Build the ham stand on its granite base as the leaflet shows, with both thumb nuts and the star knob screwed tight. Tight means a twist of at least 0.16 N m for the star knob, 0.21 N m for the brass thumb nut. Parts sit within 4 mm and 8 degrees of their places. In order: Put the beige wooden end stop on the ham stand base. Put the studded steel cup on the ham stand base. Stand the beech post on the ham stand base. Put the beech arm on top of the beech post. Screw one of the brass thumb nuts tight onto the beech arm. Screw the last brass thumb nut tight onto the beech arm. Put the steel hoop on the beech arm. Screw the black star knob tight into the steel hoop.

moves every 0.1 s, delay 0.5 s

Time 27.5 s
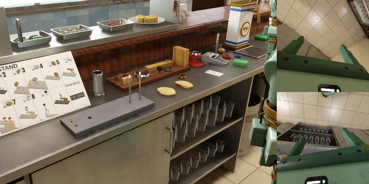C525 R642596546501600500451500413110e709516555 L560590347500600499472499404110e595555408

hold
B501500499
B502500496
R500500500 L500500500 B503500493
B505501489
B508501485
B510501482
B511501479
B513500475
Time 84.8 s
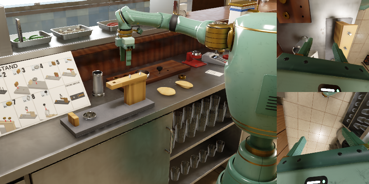C525 R737596586500600499407500538110e754515521 L482615576499600499542499409061e544574611

L485538543502514500500
L487538535502513501500
L492533522502509501500
L497525509501505501500
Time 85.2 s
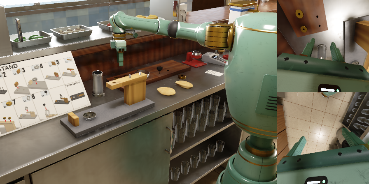C525 R737596586500600499407500538110e754515521 L474626599500600499521499402048e545582610

L499516502
L499508500
L499503500
hold
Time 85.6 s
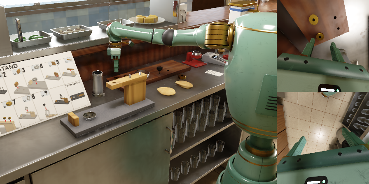C525 R737596586500600499407500538110e754516521 L468642616500600499501499400048e540592605

hold
hold
L500504499
L501508499
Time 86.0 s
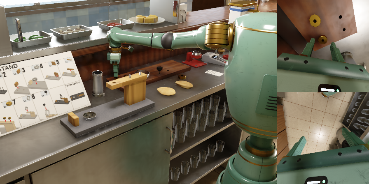C525 R737596586500600499407500538110e754515521 L467648617500600500498499400048e539596603

L501512500
L500515500501500500500
L500513500
L500508500
L500504500
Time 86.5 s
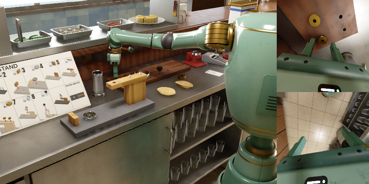C525 R737596586500600499407500538110e754515521 L467649617499600500498500400048e539597603

hold
hold
L500499499500500500468
hold
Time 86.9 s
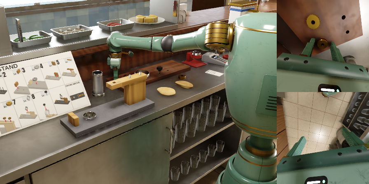C525 R737596586500600499407500538110e754515521 L467655617500600500498500400048e539599602

hold
L500500500
L500499500
L500495500
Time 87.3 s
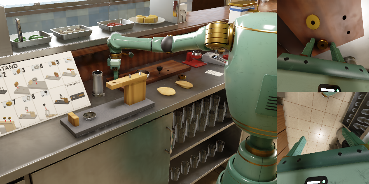C525 R737596586500600499407500538110e754515521 L467656617500600501498500400048e539600601

L500488500
L500479500
L501474500
L500476500
L500483500
L500491499
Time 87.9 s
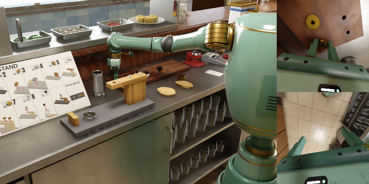C525 R737596586500600499407500538110e754515521 L467655617500600500498500400029e539600601

L500497499
hold
hold
L502496495500497500500
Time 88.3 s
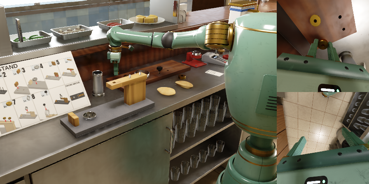C525 R737596586500600499407500538110e754515521 L467645617499600501498501400029e539595604

L504491488500493500500
L507484475500486500500e511495508
L511478464499479500500e512491510
L514473456499474500500e511488510
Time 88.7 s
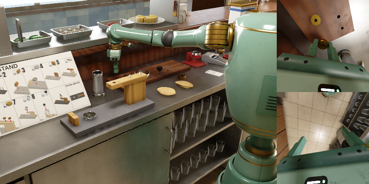C525 R737596586500600499407500538110e754515521 L467643617500600500498500400029e539594604

L515471451499472499500e507486507
L515472450499471499500e502484505
L514473450499471499500
L515473449499471499500
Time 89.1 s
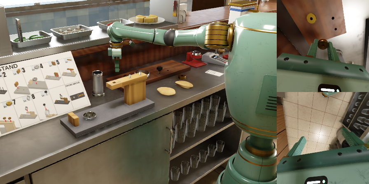C525 R737596586500600499407501538110e754515521 L470638609499600501514501401029e542593606

L515473448499470499500
L515475448500470499500
L515478448500471499500
L515483449499472500500
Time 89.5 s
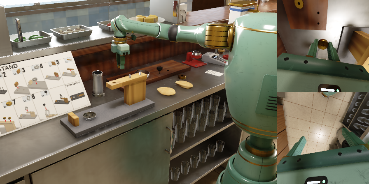C525 R737596586500600499407501538110e754515521 L476626589498600501554502416029e546587610

L514490453499475500500
L510502466499481499500
L506511480499487499500e492508493
L502511491499493500500e498508497
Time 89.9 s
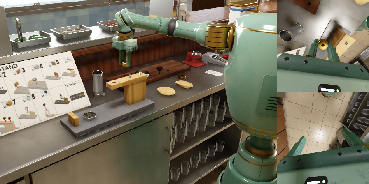C525 R737596586500600499407500538110e754516521 L483615567498600501585502447029e542580609

L500507497
hold
hold
hold
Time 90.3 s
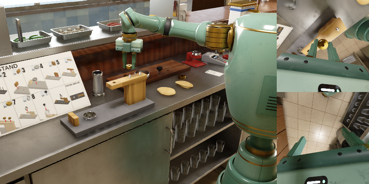C525 R737596586500600499407500538110e754516521 L489613550498600500597501478029e535578604

L501502500
L501505501501500499500
L501506500
L500506500
L500506500
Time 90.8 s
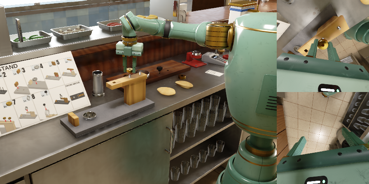C525 R737596586500600499407500538110e754515521 L489616549498600499598502481029e534581603

L500506500
L500506499
L500505499
L500503500
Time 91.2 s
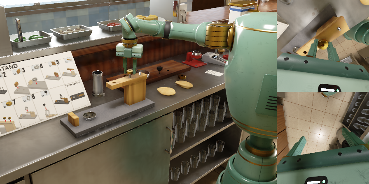C525 R737596586500600499407500538110e754515521 L489618549499600500598501481029e534582603

hold
hold
hold
L500501500500524500500
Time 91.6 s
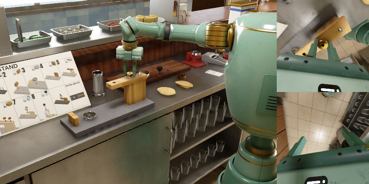C525 R737596586500600499407500538110e754515521 L489621549499600500598501481029e535584603

L500501500500547500500
L500501500500555500500
L500501500500556500500
L500501500500556500500
L500501500500557500500e502474502
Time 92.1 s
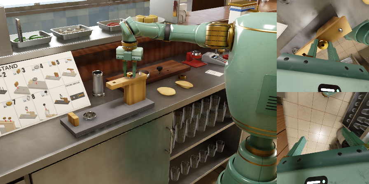C525 R737596586500600499407500538110e754515521 L489621549499600500597501476029e535585603

L500501500500557500500
L500501501500557500500
L500501501500557500500
L500501501500556500500
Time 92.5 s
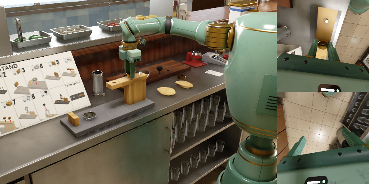C525 R737596586500600499407500538110e754515521 L489621549499600500549500413029e535576605

L500501501500556500500e501471494
L500500501500557500500
L500500501500557500500
L499500501500556500500
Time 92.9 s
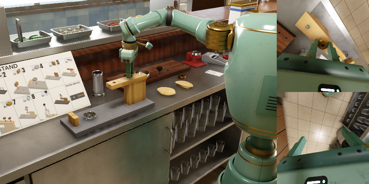C525 R737596586500600500407500538110e754516521 L489622549498600500466499406029e536565605

L499500501500556501500
L499500501500557501500
L499500501500557501500
L499499501500557501500
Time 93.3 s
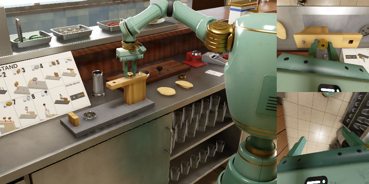C525 R737596586500600499407500538110e754516521 L489622549499600500407499463029e537553603

L499499502500556501500e501472482
L499499502500556501500
L499499502500557500500
L499499502500557500500
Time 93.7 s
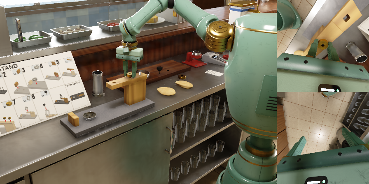C525 R737596586500600499407500538110e754516521 L489622549499600500411499546029e537543599

L498498502500557500500
L498498502500557500500e499480477
L498498502500556501500e500489487
L498498502500556501500e501496496
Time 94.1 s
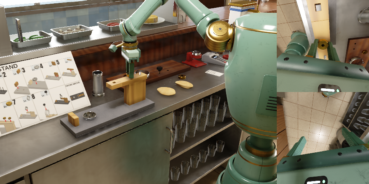C525 R737596586500600499407500538110e754516521 L490622548499600500476500597029e537532592

L498498502500557501500e501499500
L499498502500555501500e501499499
L499498502500547500500
L499498502500536500500
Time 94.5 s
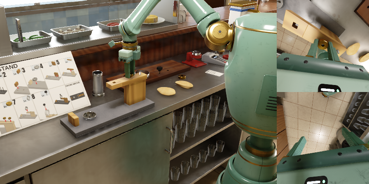C525 R737596586500600499407500538110e754516521 L490622548500600499557501582029e537523582

L498498502501521501500
hold
hold
L499498502500501501521
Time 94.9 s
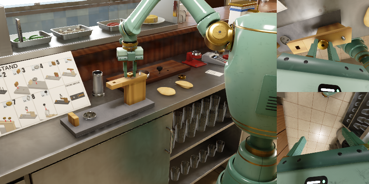C525 R737596586500600499407500538110e754516521 L490622548499600499599501514029e537522581

hold
L499498502501500500500
hold
L500500499500496500500
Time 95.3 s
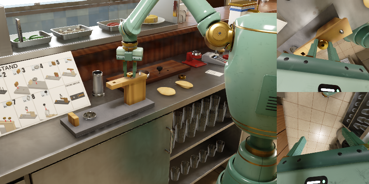C525 R737596586500600500407500538110e754516521 L490623548500600499599500489029e537519576

L500500499500476500500
L500500500501456500500
L500500500501446500500
L500500500500445500500
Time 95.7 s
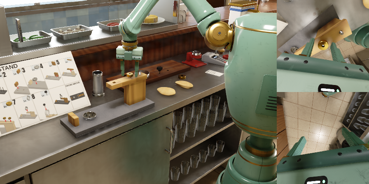C525 R737596586500600499407500538110e754516521 L489622549499600500599501488050e537519576

L500500500500445500500
L500500500501445500500
L501500499501444500500
L501500499501444500500
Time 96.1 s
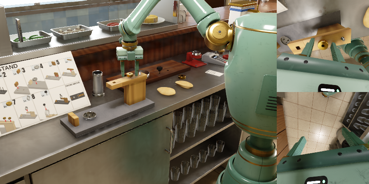C525 R737596586500600499407500538110e754516521 L489622549499600500594501533050e537522581

L500500500500445499500
L500500500500445499500
L500500499500445500500
L500500499501445500500
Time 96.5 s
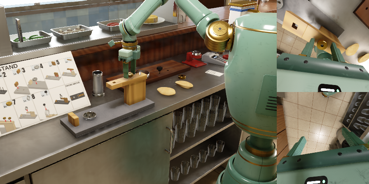C525 R737596586500600499407500538110e754516521 L489622549499600500538500593050e537532592

L500500499501445500500
L500500499500444500500
L500500500500445499500
L501500500501445499500
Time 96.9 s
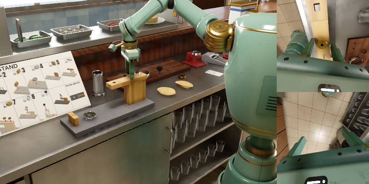C525 R737596586500600499407500538110e754516521 L489622549499600500455500589050e537544599

L501500499500445500500
L500500499500444500500
L500500499501445500500
L500500499501445500500
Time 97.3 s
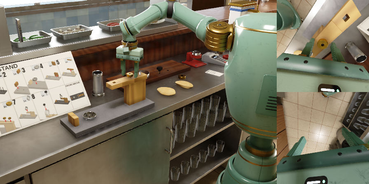C525 R737596586500600499407500538110e754516521 L489622549498600500403499526050e537555604

L500500500500445499500
L500500500500445499500
L500500499501445500500
L500500499501444500500
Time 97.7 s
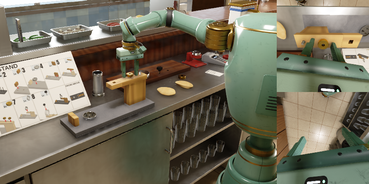C525 R737596586500600499407500538110e754516521 L489621549499600500417499444050e536567605

L500500499500444500500
L500500499500446500500
L500500500501454500500
L500500499501465500466
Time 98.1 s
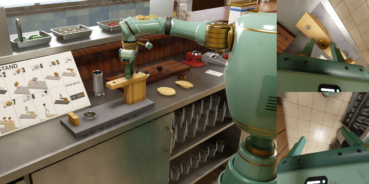C525 R737596586500600499407500538110e754516521 L489621549499600499486499401050e536577605

L500500499500481500500
hold
hold
L501500500500504500500
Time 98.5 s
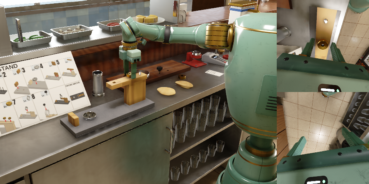C525 R737596586500600499407500538110e754516521 L489621549499600500563500423050e535588603

L501500500500524500500
L501500500500545500500
L501500500500555500500
L501500500500557499500
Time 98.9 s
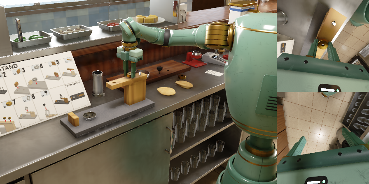C525 R737596586500600499407500538110e754516521 L489621549499600500580501440029e534591601

L501499500500557499500
L501499500500557499500
L501499500500557500500
L501499500500557500500
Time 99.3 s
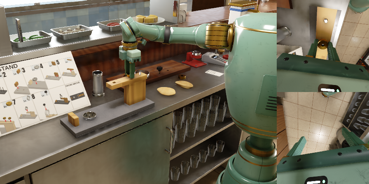C525 R737596586500600499407500538110e754516521 L489621549498600500547501412029e535588603

L501499500500557500500
L501499500500557500500
L500499500499557500500e502471498
L500499500499557500500
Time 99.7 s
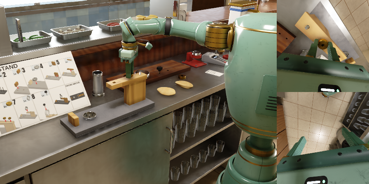C525 R737596586500600499407500538110e754516521 L489622549499600500464500407029e535578605

L500499500500557500500
L500499500500557500500
L500498501500556501500
L499498501500556501500
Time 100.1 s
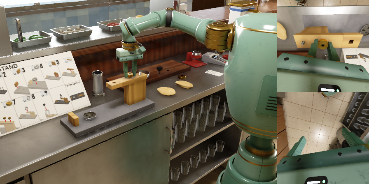C525 R737596586500600499407500538110e754516521 L489622549499600500406499465029e536567605

L499498501500556500500
L499498501500556500500
L499498501500556500500
L499498501500556500500
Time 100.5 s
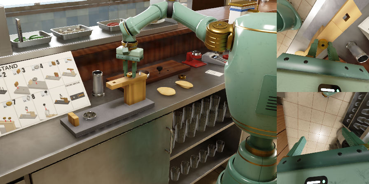C525 R737596586500600499407500538110e754515521 L489622549499600500412499548029e537555603

L498497502500557501500
L498497502500557501500
L498497502500556500500
L498497502500556500500
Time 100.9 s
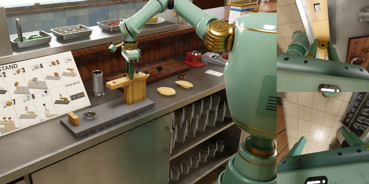C525 R737596586500600499407500538110e754515521 L490622548499600499477500597029e537544599

L498497502501556501500
L498497502501557501500
L498496502500556501500
L498496503500552501500
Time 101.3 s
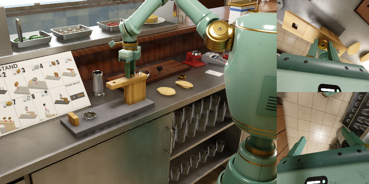C525 R737596586500600499407500538110e754515521 L490622548499600499559501581029e537533592

L498496503501532501500
L498496503501512501500
hold
hold
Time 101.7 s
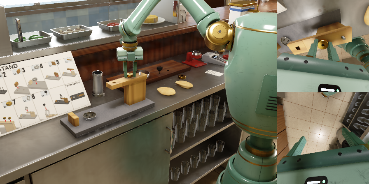C525 R737596586500600499407500538110e754515521 L490623548499600499600501509029e537523582

L498496503501514501500
L498496502501526501500
L498496502501519501500
hold
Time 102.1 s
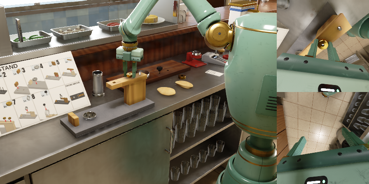C525 R737596586500600499407500538110e754515521 L490623548499600499595500470029e537518574

hold
L498496503501500501521
hold
hold
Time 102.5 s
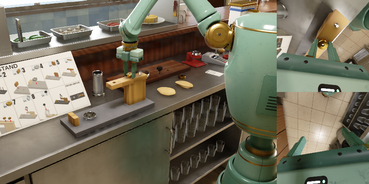C525 R737596586500600499407500538110e754515521 L490623548499600500586500449029e536516571

L500499499500500500500
L500500499500496500500
L500500500500476500500
L501501500500455499500
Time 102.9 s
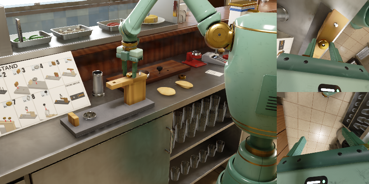C525 R737596586500600499407500538110e754515521 L489622549499600500585501447050e536515570

L501501500501447499500
L500500500501445500500
L500500499501445500500
L501500499501444500500
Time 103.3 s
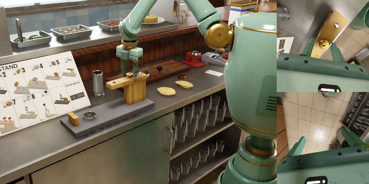C525 R737596586500600499407500538110e754515521 L489622549499600500589501453050e537515570

L500500500500445500500
L500500500500445500500
L500501500501445500500
L500501499501444500500
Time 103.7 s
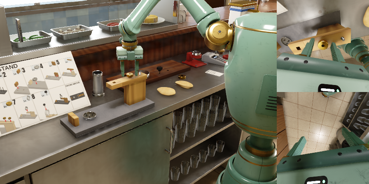C525 R737596586500600499407500538110e754515521 L489622549499600500595501532050e537522581

L500500499501445499500
L500500499500445499500
L501500499500445500500
L501500500500445500500
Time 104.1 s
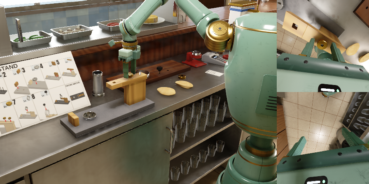C525 R737596586500600499407500538110e754515521 L489622549499600500539501592050e538532592

L500500500501444500500
L500500499501445500500
L500501499500445499500
L500501499500445499500
